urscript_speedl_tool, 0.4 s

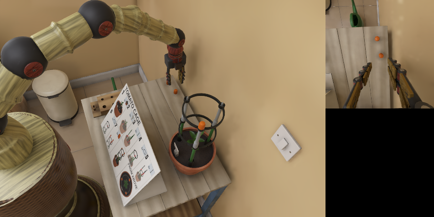R 106 1016 893, 8 100 4, 93 -8 35, 48. Base. Camera 1838, 3 82 57, 100 -4 0

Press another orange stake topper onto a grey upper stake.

speedl(in_tool([0.019, 0.006, 0.133, 0.01, -0.01, 0.00]), a=5)
rq_move(162)
set_base([0.000, 0.000, 0.000])
